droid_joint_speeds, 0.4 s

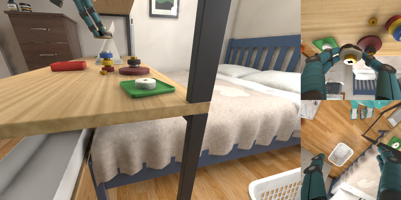R joints 156 73 -67 106 138 -115 -8, 335 -161 363, 0 0 -100, 0 100 0, 126, tips 0 -75 146, 12 74 147, -12 74 147. L joints 120 121 -85 105 -58 74 51, 458 441 156, 28 -32 -90, 75 67 0, 50, tips 0 34 145, 12 -33 146, -12 -34 147. Torso joints 349. Base. Head 34 23. Camera 167 52 106, 76 52 -39, 56 -83 0

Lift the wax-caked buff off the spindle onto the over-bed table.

[-0.01, 0.00, 0.00, 0.00, 0.00, 0.00, 0.00, 0.00, 0.000, 0.000, 0.000, 0.000, 0.000, 0.000, 0.000, 0.000, 0.000, -0.06, 0.36, -0.56, 0.47, -0.12, -0.54, -0.23, 0.72, 0.000, 0.000, 0.000, 0.000, 0.000, 0.000, 0.000, 0.000, 0.000, 0.001, 0.000, 0.000, 0.000, 0.00, 0.00]
